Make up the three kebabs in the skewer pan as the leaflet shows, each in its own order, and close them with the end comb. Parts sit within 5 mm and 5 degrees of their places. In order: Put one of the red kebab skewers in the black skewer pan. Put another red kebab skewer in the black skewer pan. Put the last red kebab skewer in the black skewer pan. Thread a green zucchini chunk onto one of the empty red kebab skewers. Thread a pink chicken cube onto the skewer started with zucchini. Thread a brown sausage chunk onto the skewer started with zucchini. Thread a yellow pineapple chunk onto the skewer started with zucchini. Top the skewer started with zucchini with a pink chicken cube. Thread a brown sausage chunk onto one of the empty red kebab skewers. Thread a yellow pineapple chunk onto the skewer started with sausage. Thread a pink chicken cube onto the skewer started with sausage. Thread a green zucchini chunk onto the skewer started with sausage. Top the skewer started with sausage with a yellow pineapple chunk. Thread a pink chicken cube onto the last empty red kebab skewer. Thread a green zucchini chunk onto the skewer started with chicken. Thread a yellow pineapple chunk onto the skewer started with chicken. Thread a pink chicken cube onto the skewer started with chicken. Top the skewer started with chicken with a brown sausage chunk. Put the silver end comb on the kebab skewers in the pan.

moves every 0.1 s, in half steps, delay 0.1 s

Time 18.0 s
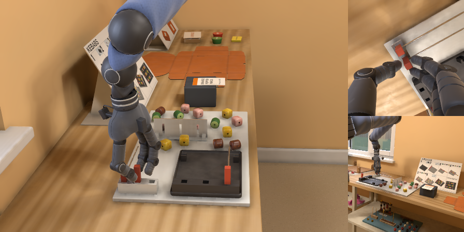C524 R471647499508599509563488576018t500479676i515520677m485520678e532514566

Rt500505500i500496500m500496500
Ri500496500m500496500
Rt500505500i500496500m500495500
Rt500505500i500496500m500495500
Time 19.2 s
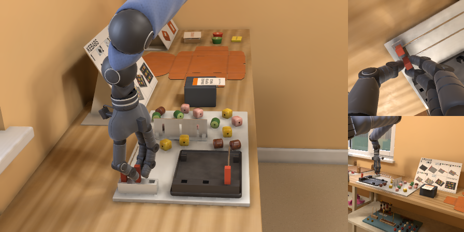C524 R471647499507599509563488576003t500486676i515516678m485508677e532514566

R502478500i500491497
R506458499
R516444498i500490497
R532440496m500499500
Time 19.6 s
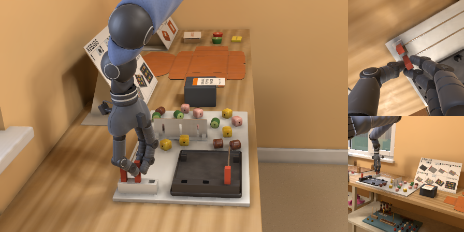C524 R471643499507599509563488576000t500488676i515516678m485505675e533511566

R553458490e512466515
R571482488
R579496487
R581498487
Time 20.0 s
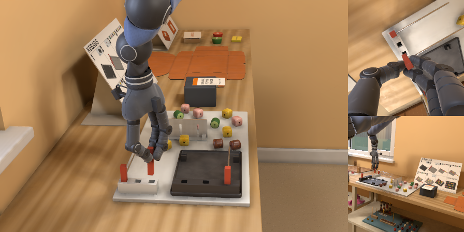C524 R482634497507599509563489576000t500489676i515516678m485504675e536503571

R581498487500502498500
R581498487
R579498485
R573500488
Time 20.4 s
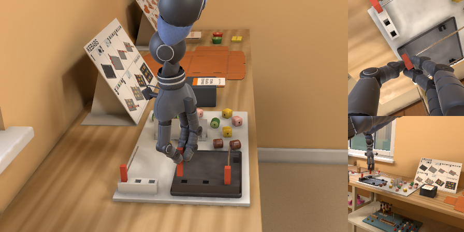C524 R499634494507599509564489576000t500489676i515516678m485504675e537502576

R557506489
R537512492
R518510496
Ri500489496
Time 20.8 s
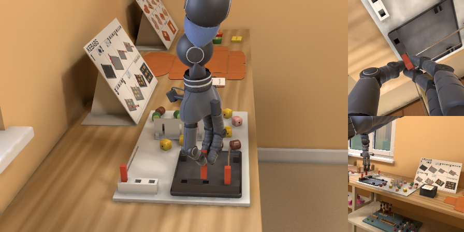C524 R512636492507599509564489576000t500489676i515516678m485504675e537503578

hold
hold
hold
R502502500
R502506502
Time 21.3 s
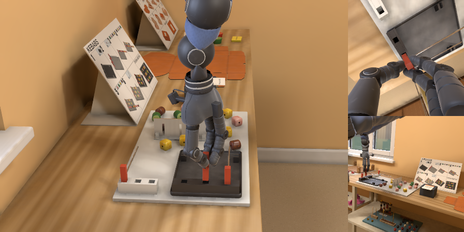C524 R512636492508599509564488576000t500488676i515516678m485504675e536503579

R502508502
R502506500
R502504500
R502502500
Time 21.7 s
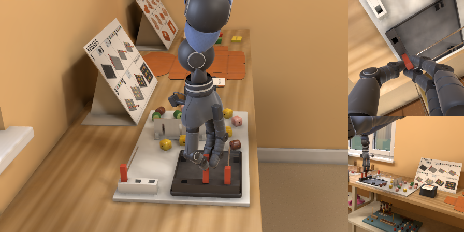C524 R512638493508599509564488576000t500488676i515516678m485504675e536505579

R502504498
R502506498e499502494
R502508498
R502508498
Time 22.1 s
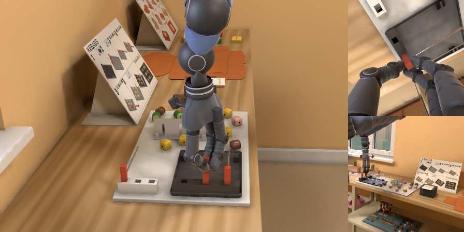C524 R512640493508599509564488576000t500488676i515516678m485504675e536505578

R500508498
R500508498
R502510498
R502510498
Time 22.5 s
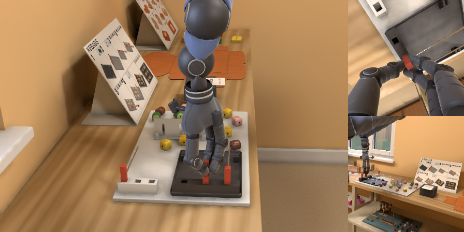C524 R512642492508599509564488576000t500488676i515516678m485504675e535506577

R500510498t500506498i500488496
R500510498
R502510498
hold
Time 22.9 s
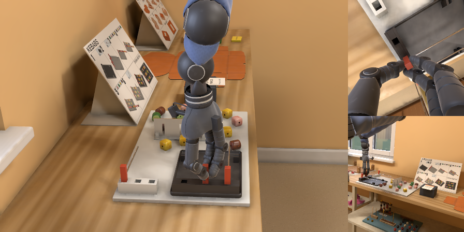C524 R512645492508599509564488576000t500488676i515516678m485504675e535508577

R502498500
R502498500
hold
R502498498
